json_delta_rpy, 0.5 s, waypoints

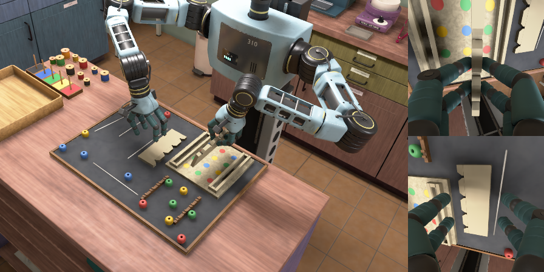R 479 -80 95, -2 25 -97, 2 -97 -25, 62, tips 19 -39 131, 19 39 131, -19 39 131, -19 -39 131. L 377 113 123, -4 -30 -95, 0 -95 30, 5, tips 19 11 130, 19 -10 131, -19 -10 131, -19 10 131. Base. Camera 1174 576 949, -62 -41 -67, -61 79 8

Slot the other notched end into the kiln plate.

{"right": {"position": {"x": 5.4, "y": 23.5, "z": -40.1}, "rotation": {"roll": -14.6, "pitch": -0.8, "yaw": 0.8}, "grip": 0.57, "thumb": {"thumb_x": 0.0, "thumb_y": -0.6, "thumb_z": 0.3}, "index": {"index_x": 0.0, "index_y": 0.9, "index_z": 0.0}, "middle": {"middle_x": 0.0, "middle_y": 0.7, "middle_z": 0.0}, "ring": {"ring_x": 0.0, "ring_y": -0.7, "ring_z": 0.0}}, "left": {"position": {"x": -10.0, "y": 64.3, "z": -21.1}, "rotation": {"roll": 16.9, "pitch": 1.2, "yaw": 0.0}, "grip": 0.00, "thumb": {"thumb_x": 0.0, "thumb_y": -14.2, "thumb_z": -6.1}, "index": {"index_x": 0.0, "index_y": 24.9, "index_z": -14.0}, "middle": {"middle_x": 0.0, "middle_y": 24.4, "middle_z": -13.7}, "ring": {"ring_x": 0.0, "ring_y": -24.0, "ring_z": -13.1}}}
